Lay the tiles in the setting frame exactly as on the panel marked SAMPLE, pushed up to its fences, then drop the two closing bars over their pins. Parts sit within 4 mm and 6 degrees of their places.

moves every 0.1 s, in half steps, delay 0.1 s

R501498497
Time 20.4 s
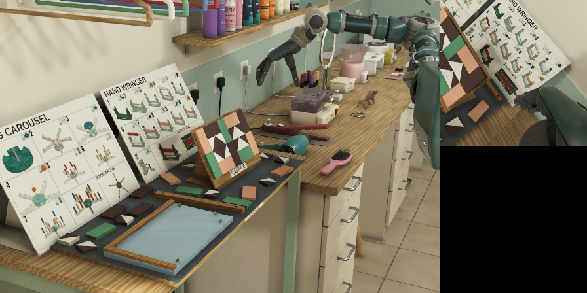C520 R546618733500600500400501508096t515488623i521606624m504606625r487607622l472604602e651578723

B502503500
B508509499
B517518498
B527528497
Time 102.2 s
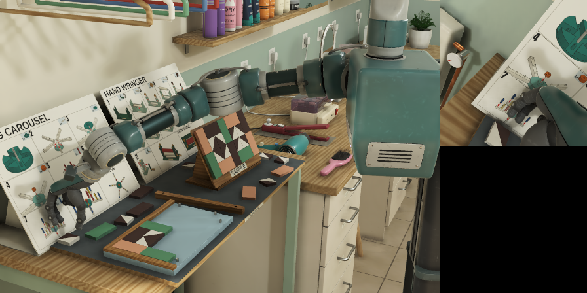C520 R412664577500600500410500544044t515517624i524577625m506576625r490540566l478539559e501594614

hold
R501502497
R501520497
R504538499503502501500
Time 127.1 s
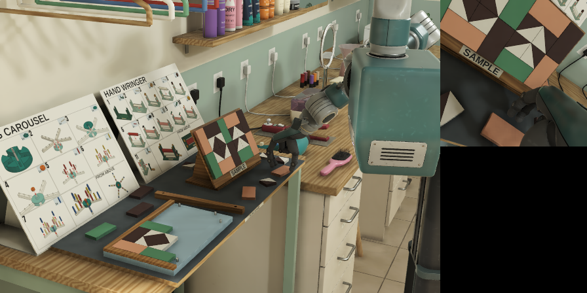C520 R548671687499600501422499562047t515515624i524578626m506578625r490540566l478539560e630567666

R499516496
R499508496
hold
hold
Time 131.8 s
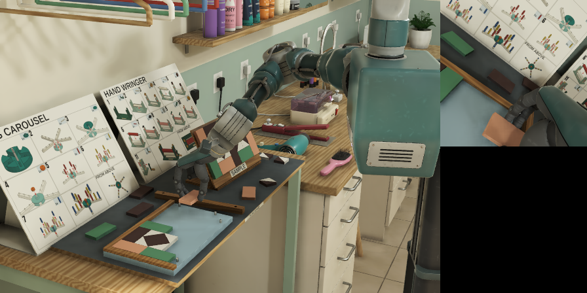C520 R480661610499600500412499547031t515521625i525567626m506567625r490542556l478542551e540589668

R455512442
R474514465501496502500
R490508484
hold
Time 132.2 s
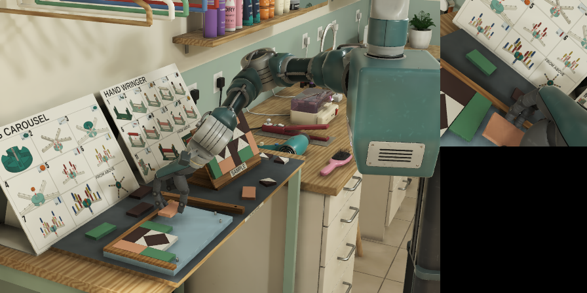C520 R469663598499600501410499545031t515521625i525567626m506567625r490542556l478542551e528591659

hold
hold
R500514500t501515497r500501500
R498528501
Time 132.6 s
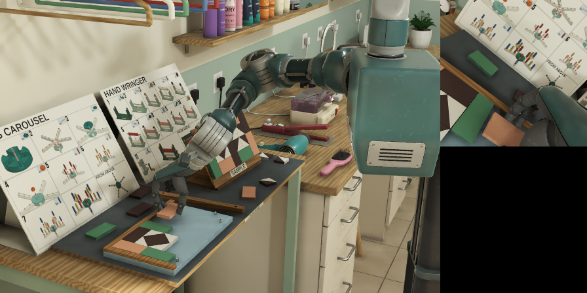C520 R469664598499600501410499544031t515521625i525567626m506567625r490542556l478542551e527592658

R500530500
R499520498
R500510494
R499502492t501511498i499493499m500496499
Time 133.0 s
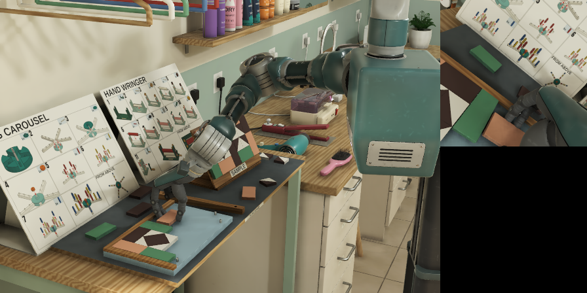C520 R468669598499600501410499544031t514521625i525567626m506567625r490543556l478542551e527595658

R502500493t501504500i500498500m500499500
R503500497t501500500i500501500m500501500
R506500498t501499500i500501500m500501500
R506500498501500502500t500498500i500502500m500502500
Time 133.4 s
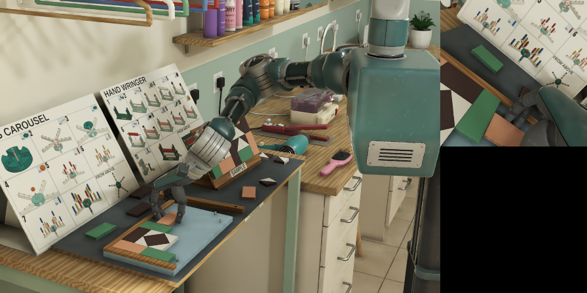C520 R468669598499600501410499544033t514520625i525568627m506568625r490543556l478542551e527595657

R508498499506500511500t500497500i500502500m500502500
R510494498512500521500t500494500i500507499m500505500r500499501l500499501e499506498
R512492498515500529500t500495500i499507499m500505500r500500503l500500503e498512494
R508492499515500529500i499505499r500499504l501498505e498512494
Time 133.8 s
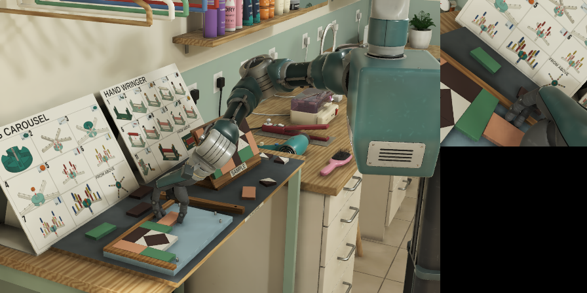C520 R469669598492600504411491544038t514518625i525571626m506571625r490543556l478542551e527596657

R497496503509500520500t501498499r500498507l500499503e499508496
R483498506m500501500l501498505
R474500510t501501499r500499504
R472500510r500500502l501499503
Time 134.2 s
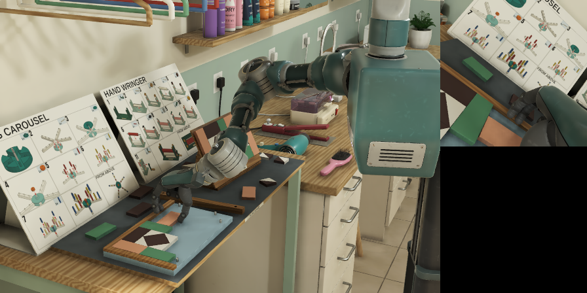C520 R468667599478597511413476543047t515514624i524576625m506575625r490540563l478540556e527597656

R481500507t500502500r500500502l500500502
R489500504
Rt500502501i500499500
R497500499
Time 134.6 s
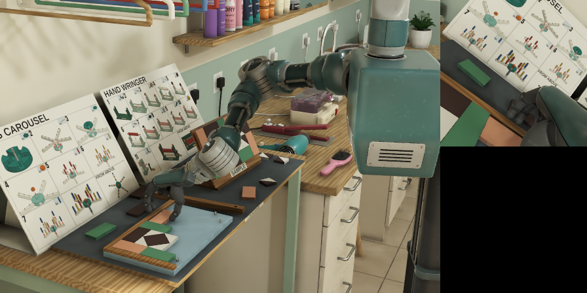C520 R463668601478597511413476543046t515515624i524576625m506575625r490540566l479539559e526597656

Rt500502501
hold
R501500497
R507496495t500502500
R511486494
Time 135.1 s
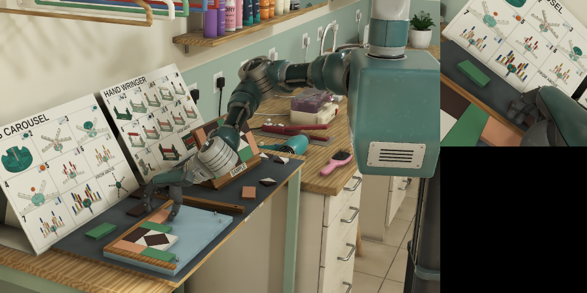C520 R463667601478597511413476543044t515516625i524575625m506575625r490540566l479539560e526596656

R511460494
R506432498t500498500i500503500m500503500e502462512
R505406502t500492500i500509500m500509500
R505394509499500498500t500486500i500514500m500514500
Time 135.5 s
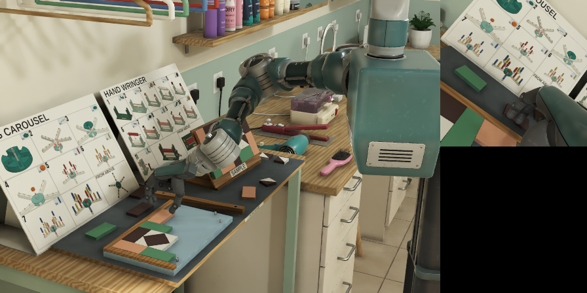C520 R464660600478597511413476543043t515517625i524575625m506576625r490540566l479539560e527593658

R512390521499498498500t500483500i500517500m500517500
R518394538499496496500t500487500i500513500m500513500e550440543
R528408558499496496500
R534426575499496496500
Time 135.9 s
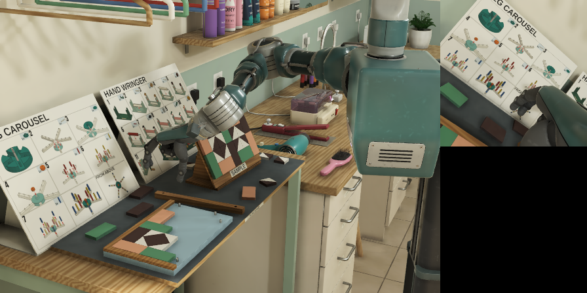C520 R466639605479597510412477542078t515500625i524593626m506594625r490540566l479539560e533582664

R539450590499496496500
R542470597498496494500
R543486601498496494500
R546494602499496496500
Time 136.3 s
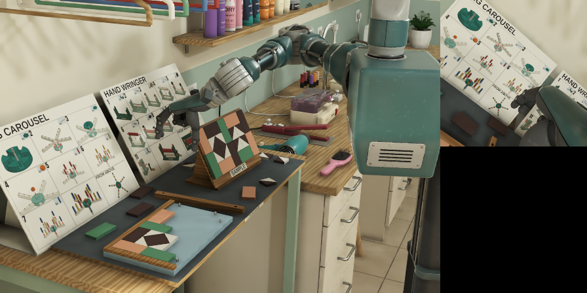C520 R474627623482598508410480540083t515498625i524596626m506596625r490540566l479539560e555577676

R546498602499496496500
R544500603498496494500
R544500603498496494500
R545500605499496496500
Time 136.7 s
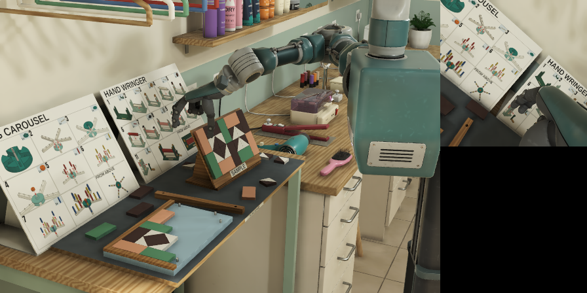C520 R483627645485599506408484537083t515498625i524596626m506596625r490540566l479539560e581578680

R545498605499496496500
R545498605501496496500
R544498603501496496500
R544498603499496496500
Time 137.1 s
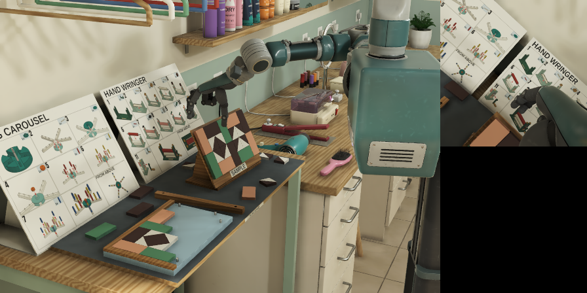C520 R492627666488599504407488534083t515498625i524596626m506596625r490540566l479539560e601578678

R545500605498496494500
R545500605
R545500605501496496500
R544500603501496496500
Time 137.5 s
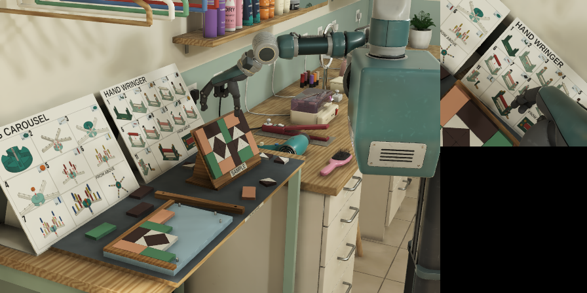C520 R501627688492600503406491532083t515498625i524596626m506596625r490540566l479539560e611576675

R544508603500496494500
R543522599500496494500
R539540594499496496500
R535556585499496496500
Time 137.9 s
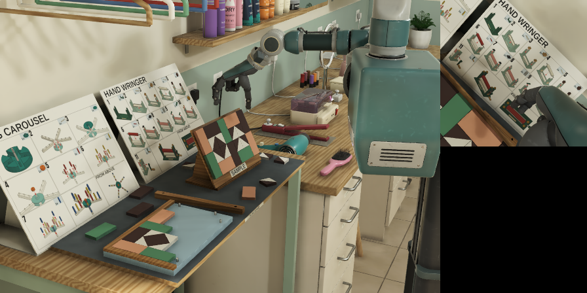C520 R511629710495600501404495529083t515498625i524596626m506596625r490540566l479539560e613576675

R530576570501496496500
R524592553501496496500
R514602533
R508602516
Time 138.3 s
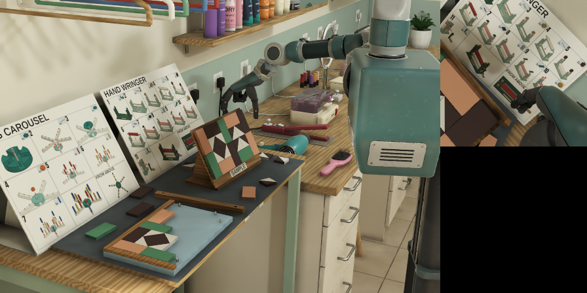C520 R517644725498600500404498526083t515498625i524596626m506596625r490540566l479539560e608577676

R504586505502500499500
R504566499
R503534497
R502510495
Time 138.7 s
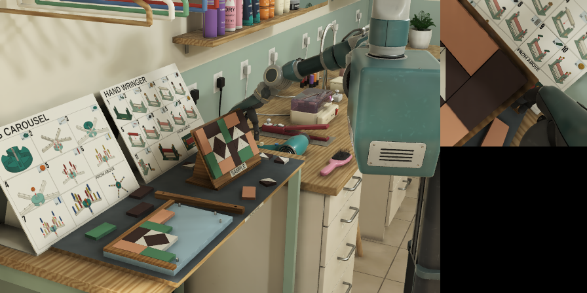C520 R518662728499600500403499526083t515498625i524596626m506596625r490540566l479539560e601579678

hold
hold
Re501522497
hold
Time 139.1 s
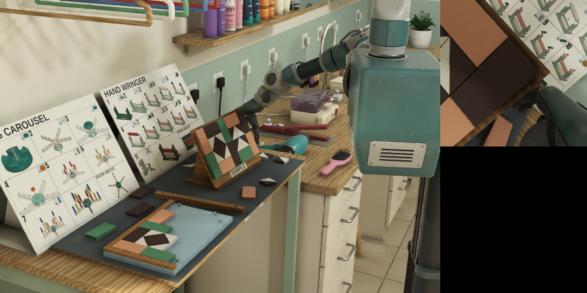C520 R518664728499600500403498526083t515498625i524596626m506596625r490540566l479539560e601579678

R501508496
R506530493500504500500
R504540494
R502536495
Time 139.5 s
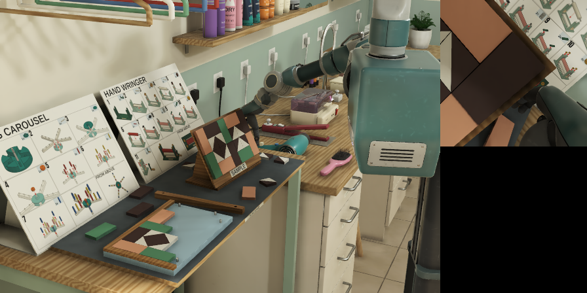C520 R518667728498600500404498527083t515498625i524596626m506596625r490540566l479539560e601581678

R501524496
R502516495
R502508495e484494504
Rt500501500
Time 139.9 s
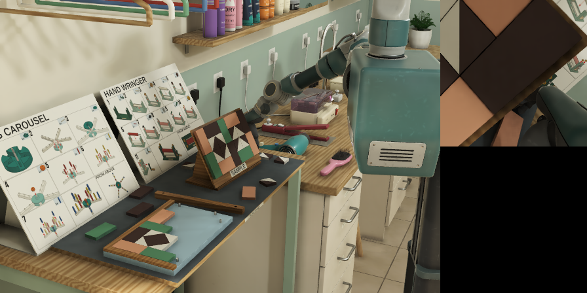C520 R518673728498600500404498527084t515497625i524596626m506596625r490540566l479539560e597581679

hold
R504506494500500500500m500499500
Rt500506501i500497500m500497500r500500499l500500499
R506504493t500511501i500495500m500495500r500500497l500500497
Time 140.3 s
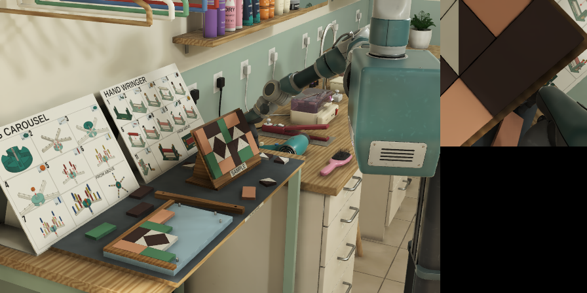C520 R518673728499600500404499527085t515496624i524596626m506596625r490540566l479539560e595581679

Rl501500497
Rt500509501i500499500m500496500r500500497
Rt500506500i500502500m500499500r500500497l501501498
R502506495t500504500l500500498
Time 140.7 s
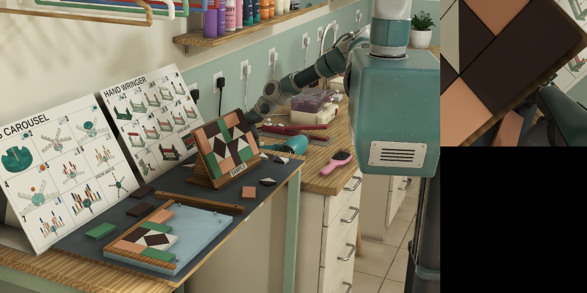C520 R519673728499600500404499528079t515498625i524591626m506594625r490540563l479539557e596581679

R502508493t500509501i500497501m500495501r499501498l500501498
Rt500514501i500494500m500493500r499501498l500500498
R504494492t500516501i499493500m500493500r500501497l500501498
R504472492m500493500l500501498
